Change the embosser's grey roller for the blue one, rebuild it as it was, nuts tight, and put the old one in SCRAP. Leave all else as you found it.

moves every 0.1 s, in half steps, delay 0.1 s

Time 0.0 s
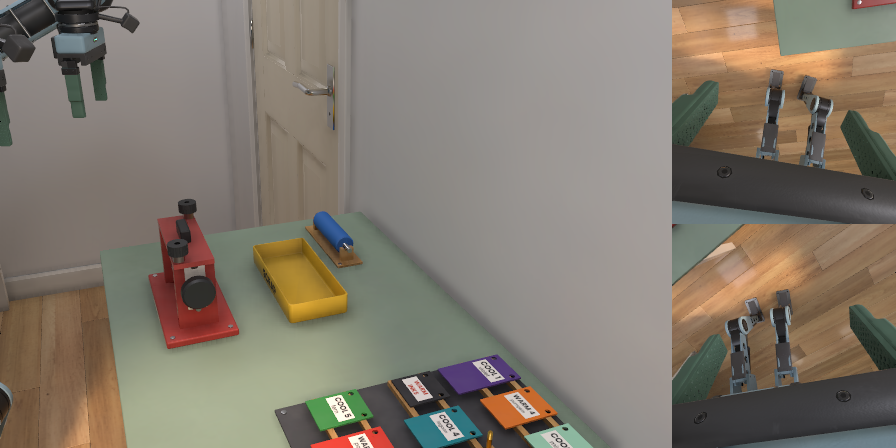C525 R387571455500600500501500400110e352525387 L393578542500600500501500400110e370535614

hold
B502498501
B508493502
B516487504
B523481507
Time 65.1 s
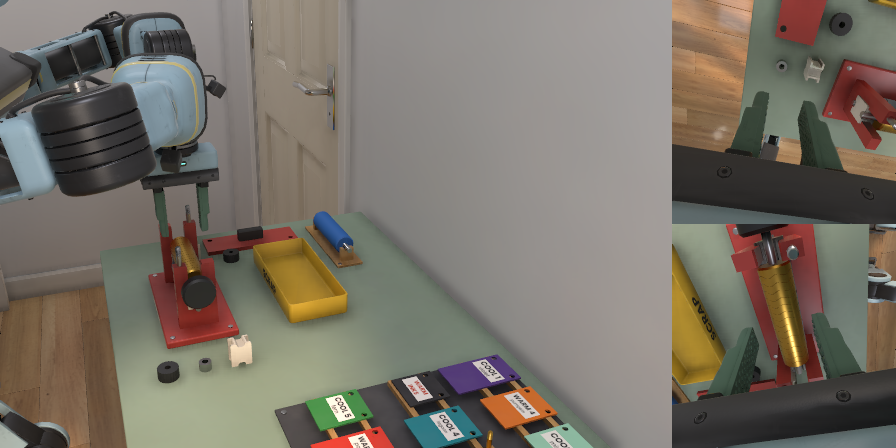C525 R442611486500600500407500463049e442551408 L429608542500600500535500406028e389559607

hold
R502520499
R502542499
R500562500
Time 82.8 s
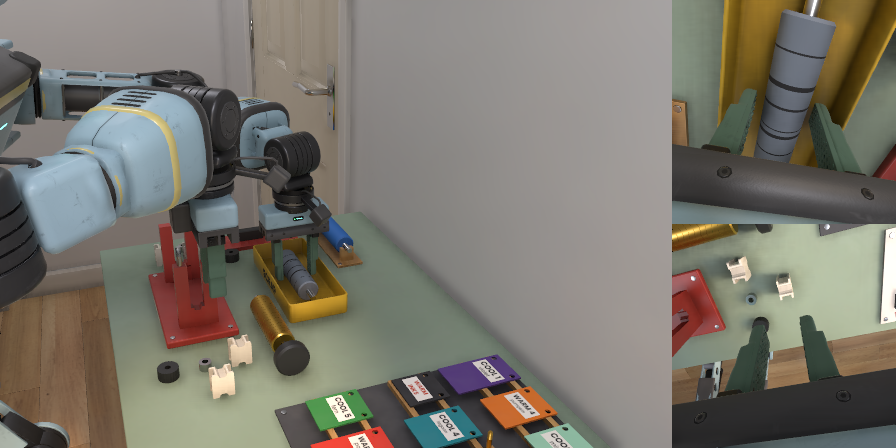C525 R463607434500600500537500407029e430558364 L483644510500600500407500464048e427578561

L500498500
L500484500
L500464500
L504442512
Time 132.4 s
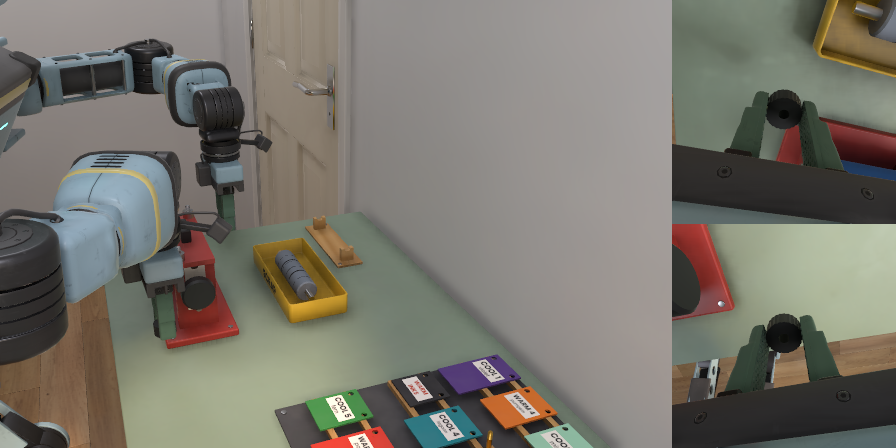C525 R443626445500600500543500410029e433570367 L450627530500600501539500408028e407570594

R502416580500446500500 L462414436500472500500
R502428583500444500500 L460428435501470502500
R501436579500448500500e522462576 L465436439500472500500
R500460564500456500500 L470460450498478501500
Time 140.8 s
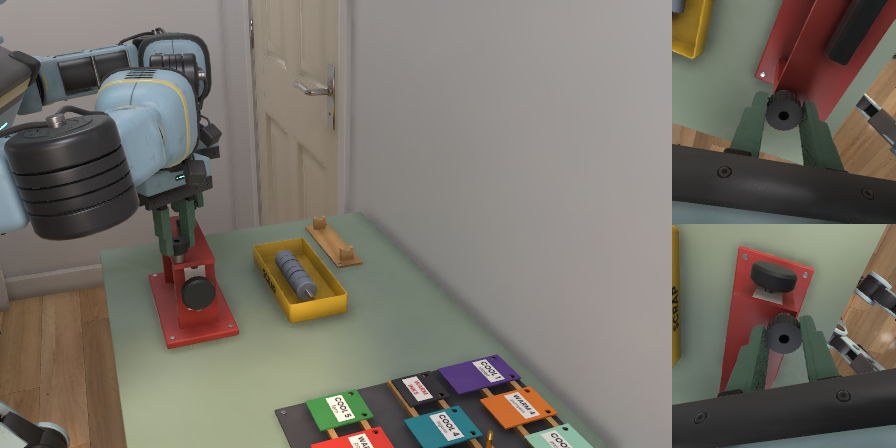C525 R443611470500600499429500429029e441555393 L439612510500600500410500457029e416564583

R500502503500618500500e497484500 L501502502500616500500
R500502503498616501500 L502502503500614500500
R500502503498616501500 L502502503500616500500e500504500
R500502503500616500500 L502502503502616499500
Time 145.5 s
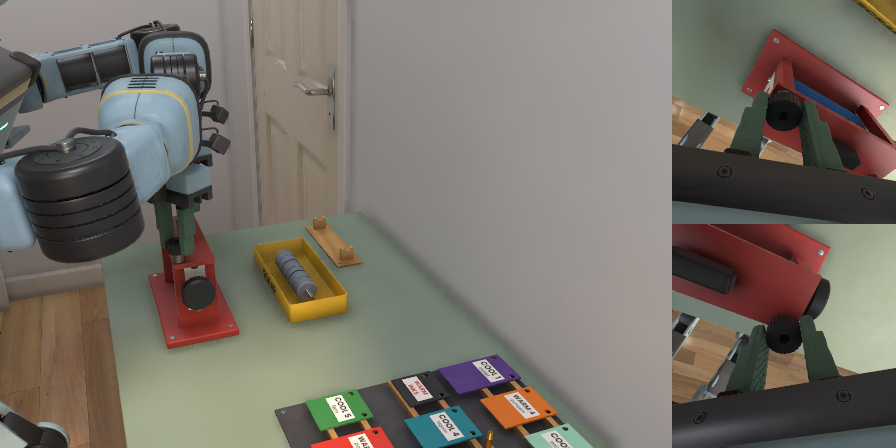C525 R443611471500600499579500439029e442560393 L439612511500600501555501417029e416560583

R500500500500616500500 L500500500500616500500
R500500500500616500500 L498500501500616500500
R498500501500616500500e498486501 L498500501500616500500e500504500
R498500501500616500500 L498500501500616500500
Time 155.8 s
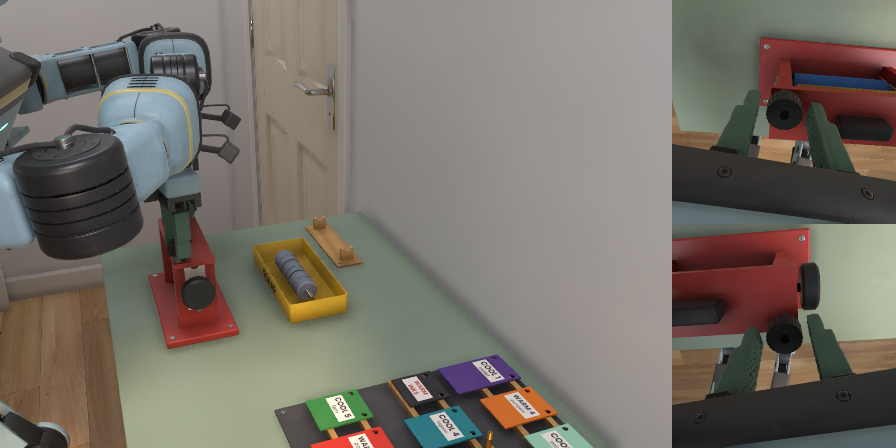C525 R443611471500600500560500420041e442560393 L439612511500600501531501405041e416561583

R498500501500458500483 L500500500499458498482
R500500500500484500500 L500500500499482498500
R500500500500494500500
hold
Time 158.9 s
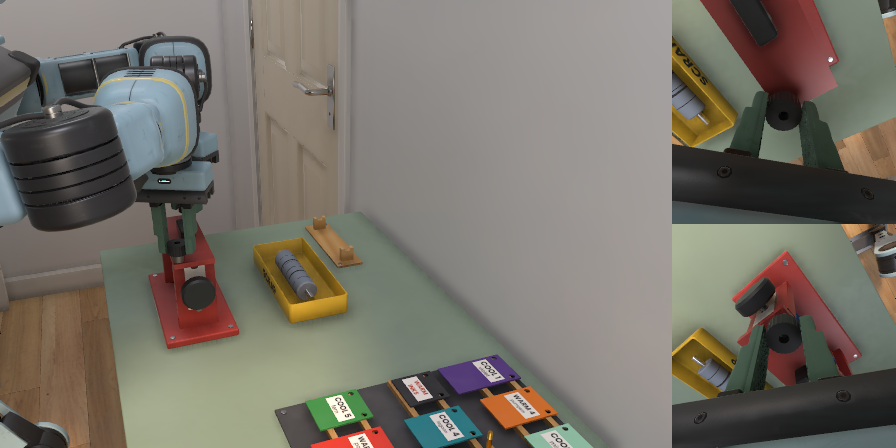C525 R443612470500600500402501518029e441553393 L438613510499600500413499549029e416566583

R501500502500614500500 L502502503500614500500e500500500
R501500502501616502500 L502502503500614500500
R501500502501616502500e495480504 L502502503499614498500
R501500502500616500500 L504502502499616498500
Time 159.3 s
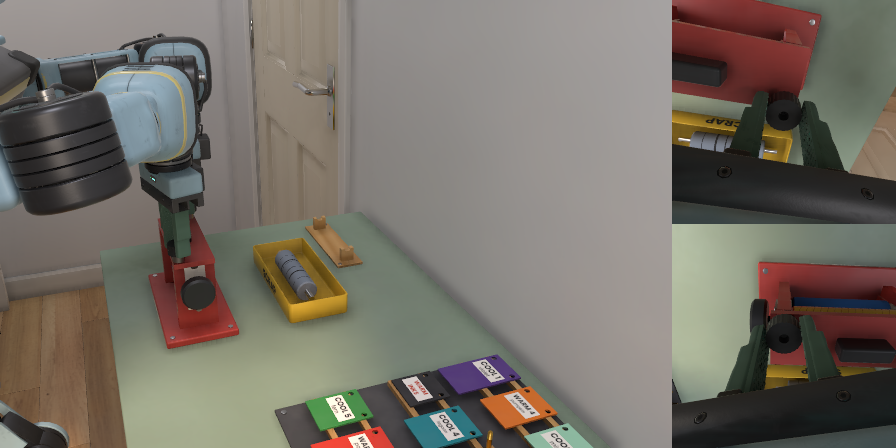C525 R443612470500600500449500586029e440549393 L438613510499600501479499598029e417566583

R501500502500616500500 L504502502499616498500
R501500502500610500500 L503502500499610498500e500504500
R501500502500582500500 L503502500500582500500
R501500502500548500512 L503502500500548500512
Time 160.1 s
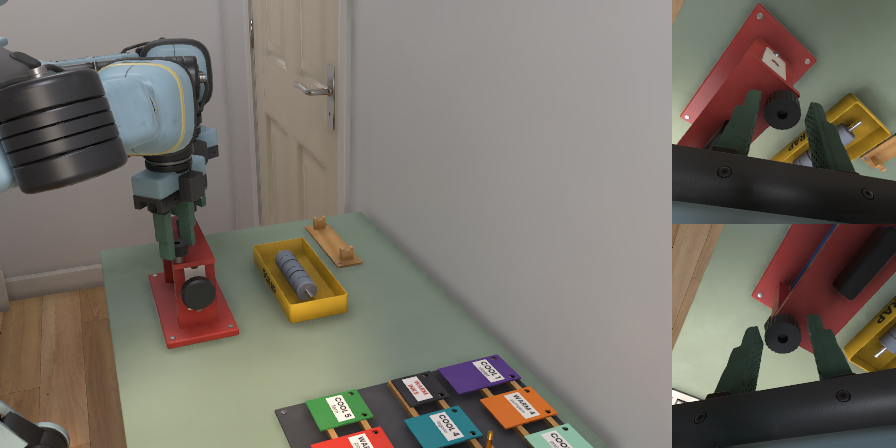C525 R443612471500600500533500595041e439545394 L439613511500600501562499579041e417568583

R500500500500388500500 L500500500500388500500
R500502500500386500500e503516498 L500500500500386500500e498488501
R500500500500386500500 L500500500500386500500
R500500500500384500500 L500500500500384500500
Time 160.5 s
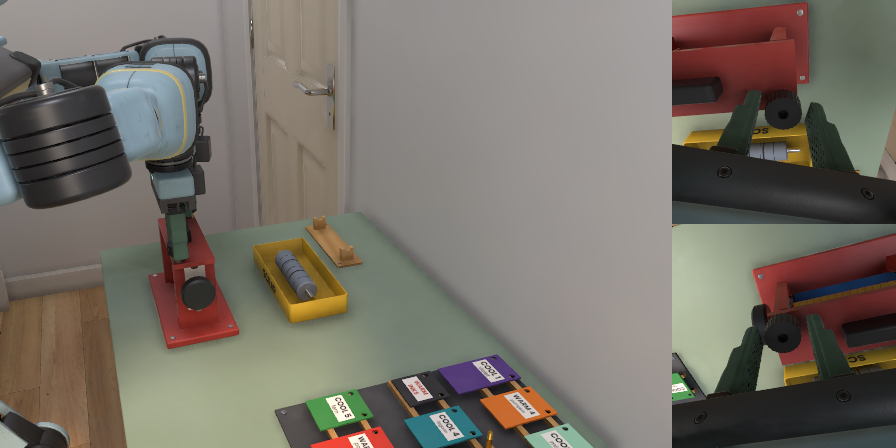C525 R443612471500600500454500589041e440548394 L439613511500600501485499599041e416567583

R500500500500384500500 L500500500500384500500
R502502499500386500500e503514498 L500500500500386500500e500494500
R500500500500386500500 L500500500500386500500
R499500498500384500500 L500500500500384500500
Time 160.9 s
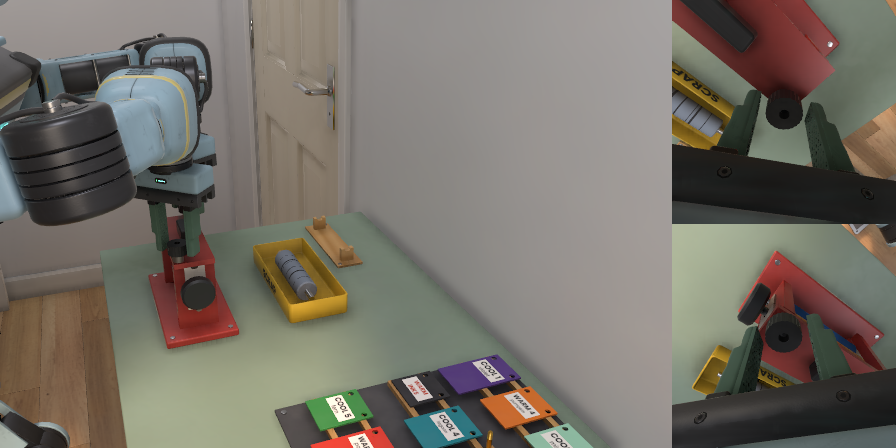C525 R443612471500600499401500513041e441553393 L439613511500600501411500545041e416566583

R500500500500384500500 L500500500500384500500e498490501
R500500500500384500500 L500500500500384500500
R500500500500384500500 L500500500500384500500
R500502500500382500500e502512499 L500500500500384500500e500494500
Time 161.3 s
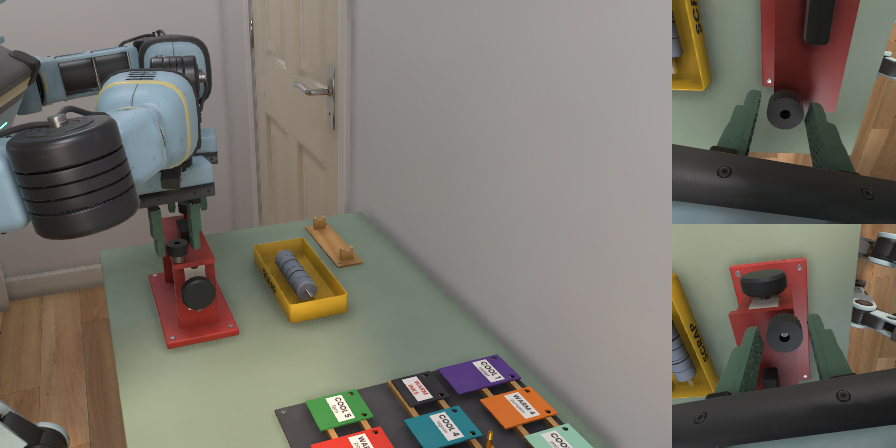C525 R443612471500600499425500434041e441556393 L439613511500600501408500462041e416565583

R500500500500384500500 L500500500500384500500
R500500500501384502500 L500500500500384500500e498488501
R500500500501386502500 L500500500498384501500
R500500500500384500500 L500498500500382500500
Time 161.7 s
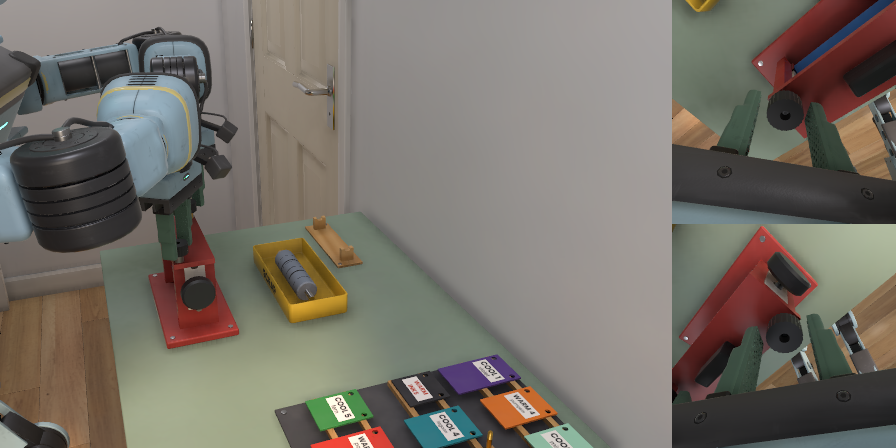C525 R443612471500600500500500400041e442559393 L439613511500600501468501405041e416563583

R500502500500384500500e501506502 L500500500500384500500
R500500500500384500500 L500500500500384500500
R500498500502390499500 L500500500500392500500e498490501
R498500501502422499500 L500500500500424500500
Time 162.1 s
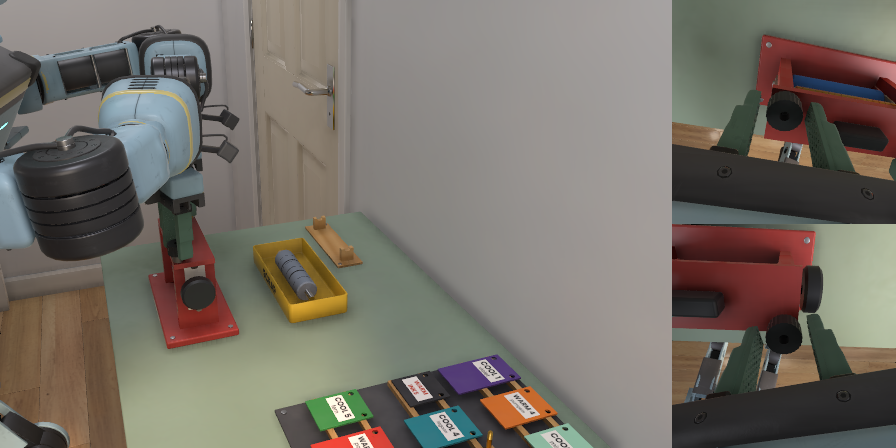C525 R443612471500600500575500434041e442561393 L439613511500600501549501413041e416561583

R500500500500460500478 L500500500500460500478
R500500500500484500500 L500500500500484500500
L500500500500494500500
hold
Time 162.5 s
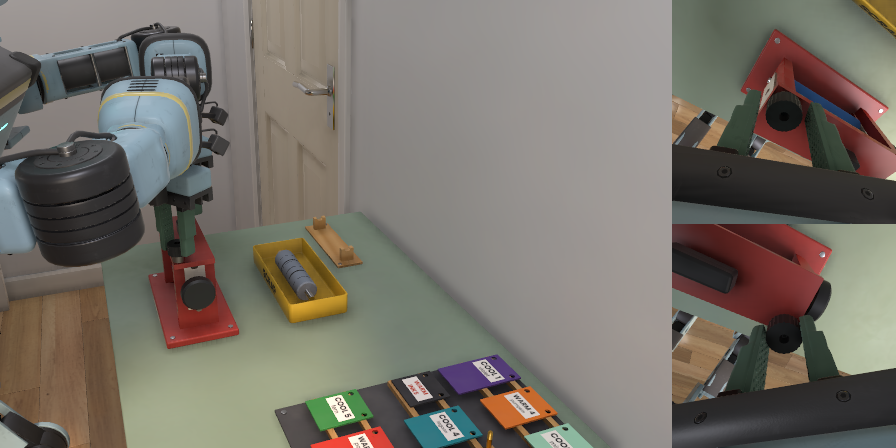C525 R443612471500600500586500449028e442561393 L439613511499600501565501424034e416561583

R500502500500500500500
hold
hold
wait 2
R500502500500546500500 L499500498500546500500
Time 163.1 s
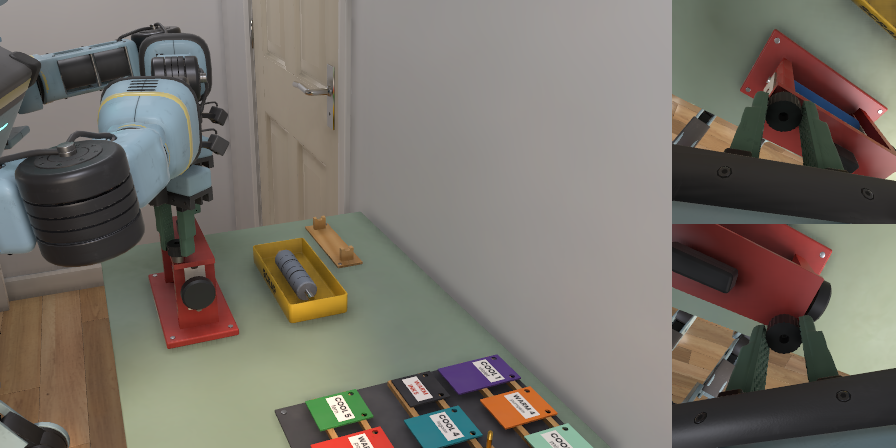C525 R443612471500600500586500449028e442561393 L439613511500600501565501424029e416561583

R500502500498590501500e498490501 L499500498500592500500e501504502
R500502500498610501500 L499500498500610500500
R500502500500612500500 L498500501500612500500
R498502501500610500500 L498500501500610500500e500504500
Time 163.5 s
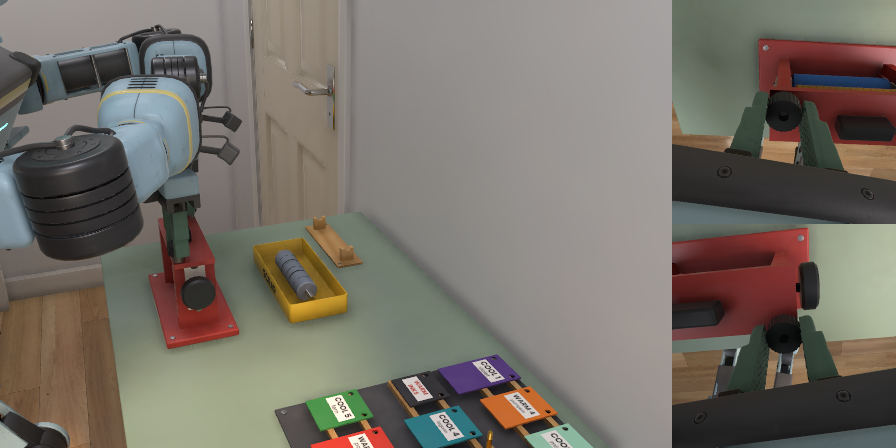C525 R443612470500600500540500408028e442560393 L439613510500600501508501400029e416562583

R498502501498612501500 L498500501500612500500
R498502501498612501500e498484501 L498500501500612500500
R498502501500612500500 L498500501500614500500
R498502501500612500500 L500500503500612500500e500506500
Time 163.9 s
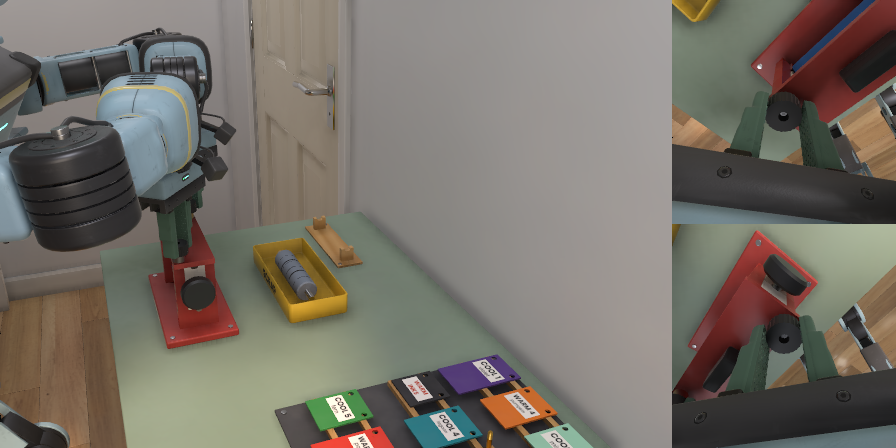C525 R443612470500600500460500408028e442557393 L439613510500600501433501426029e416564583

R498502501498610501500 L500500503500612500500
R498502501498610501500 L500500503500610500500
R500502503501608502500e498486501 L501500504500608500500e498502504
R500502503501590502500 L501500504500590500500
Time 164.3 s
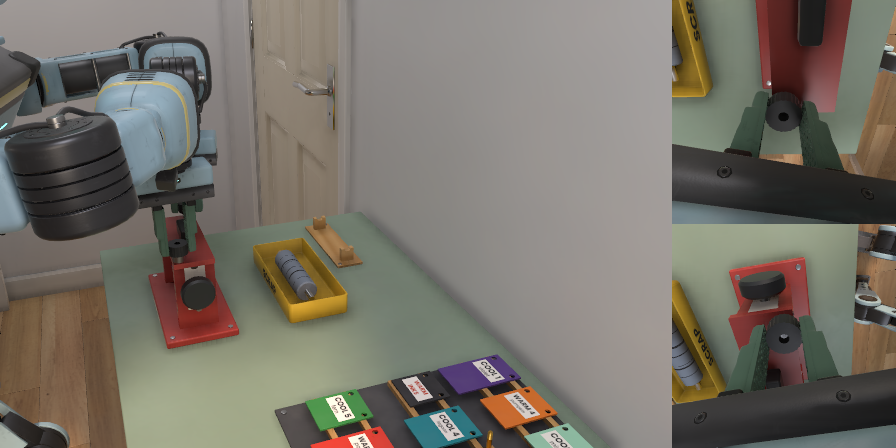C525 R443612470501600499406500466028e441555393 L439613510500600501400500498029e417565583

R500502503501568502500 L501500504500570500500
R500502503501558502500 L501500504500560500500
R500502503501556502500 L501500502500554500500
R500502503501538502500 L501500502500534500500
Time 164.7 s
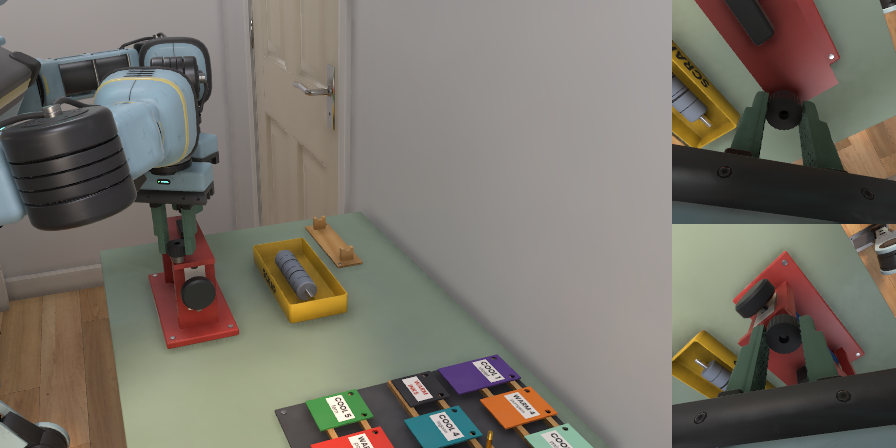C525 R443612470501600500401501515028e441553393 L439613510500600500412500548028e416566583

L501500502500514500500
hold
hold
R500500500500500500500
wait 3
R500500500500500500518 L500500500502502499518
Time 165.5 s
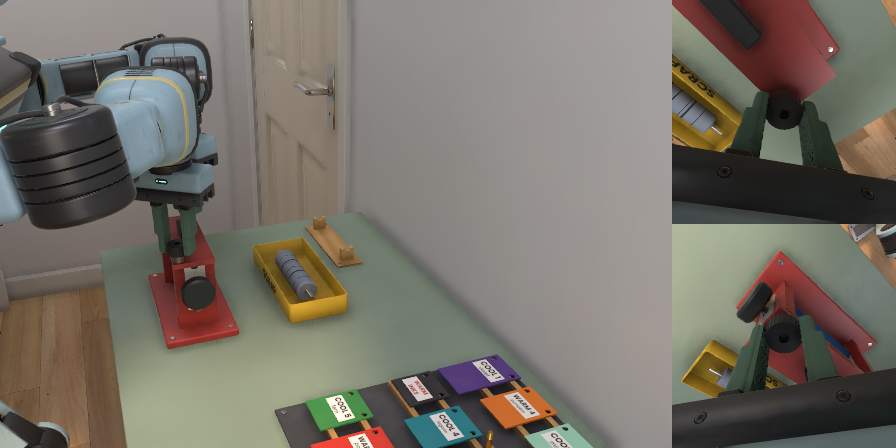C525 R443612470500600500403500525028e441553393 L439613511500600500417500556028e416566583

hold
L500500500
hold
L500498500
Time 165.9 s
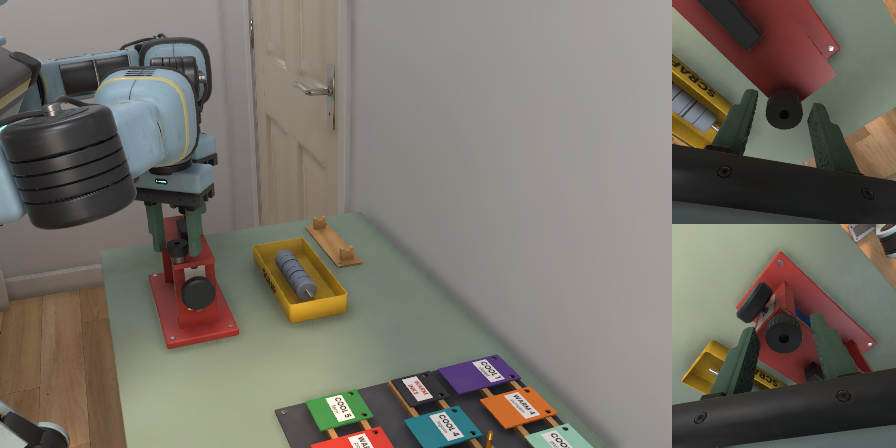C525 R443612470500600500403500525046e441553393 L439613511500600501417500556046e417566583

R501486502500502500500 L500486500
R501468502 L500466500
R502444496500502500500 L496444505
R505428486 L494428512
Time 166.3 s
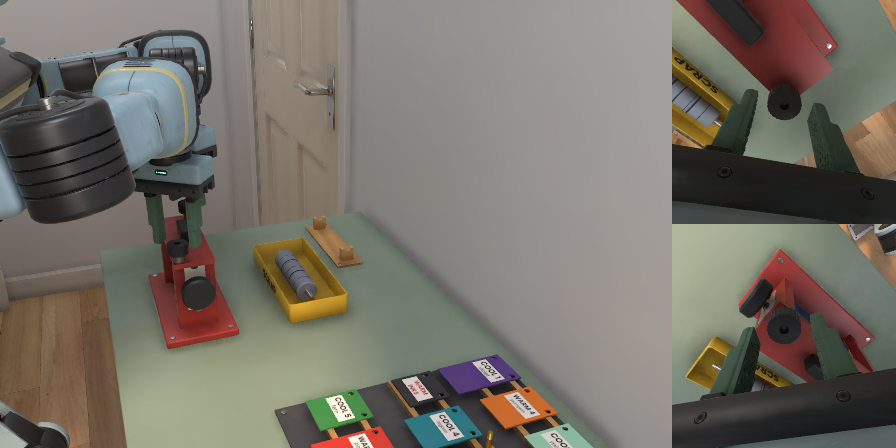C525 R443605470500600500403500526046e440549393 L439606511500600501418500557046e416563583

R514430462 L486430538
R526442434 L476442568
R532458422 L471458579e442484563
R529470429 L472470573e443490557
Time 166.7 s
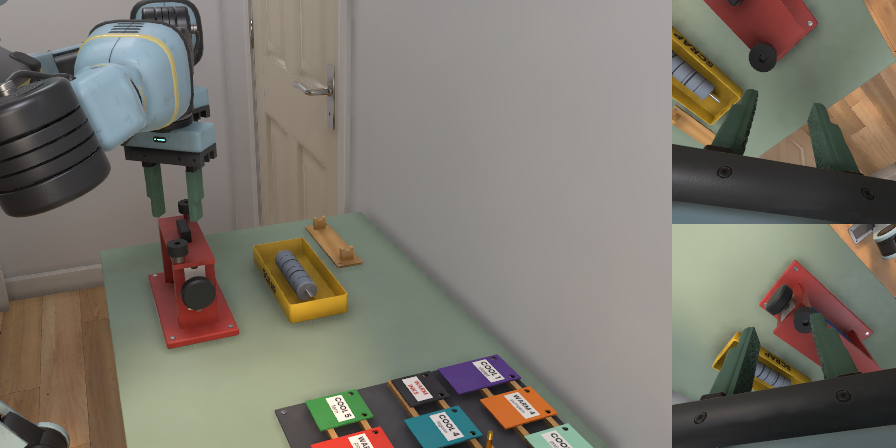C525 R447593460500600500404500526046e437546386 L435595521500600501417500556046e411559589

R522480446 L479480555e457498542
R515488464 L486488538e467500527
R509494481 L494494519
hold
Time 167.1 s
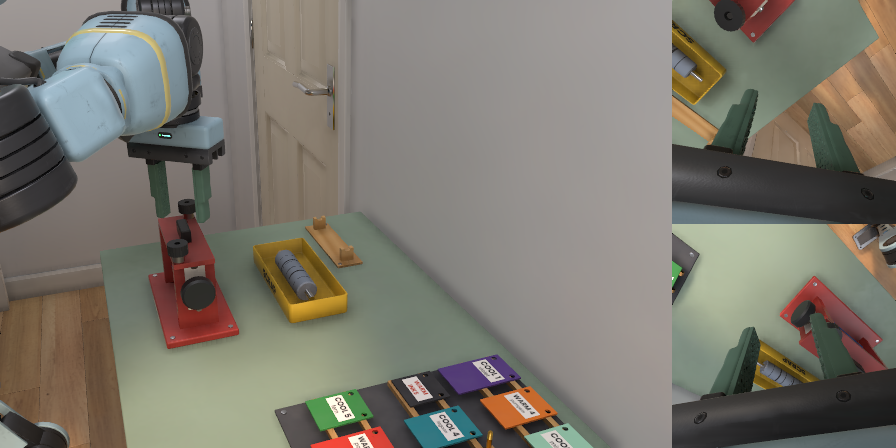C525 R451590450500600500404500526046e433545376 L431591531500600501418500557046e401557598

hold
hold
hold
hold
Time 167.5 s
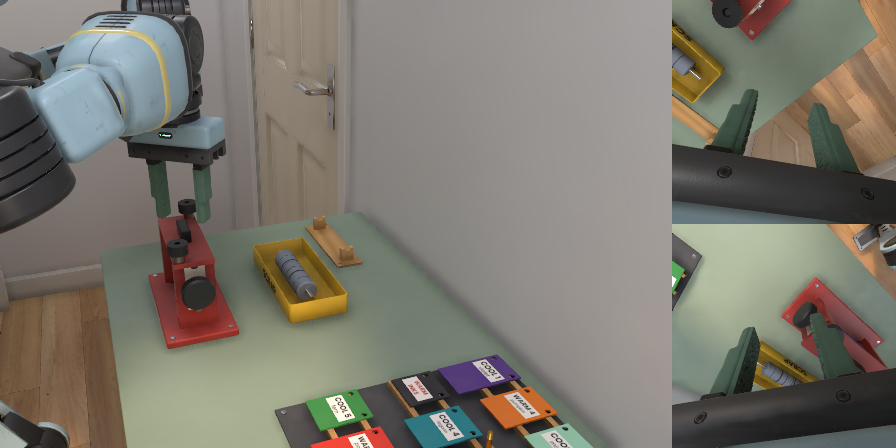C525 R451589450500600500404500526046e433545375 L431590532500600501417500556046e401557599

hold
hold
hold
hold
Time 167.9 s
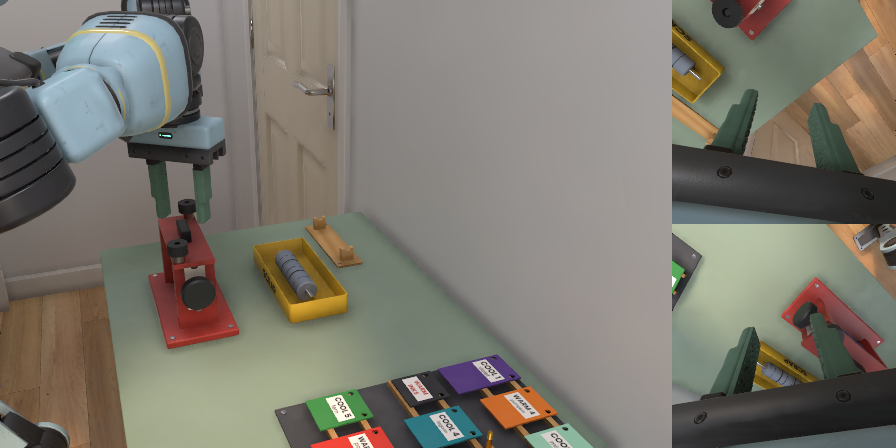C525 R451589450500600500404500526046e433545375 L431590532500600501417500556046e401557598

done
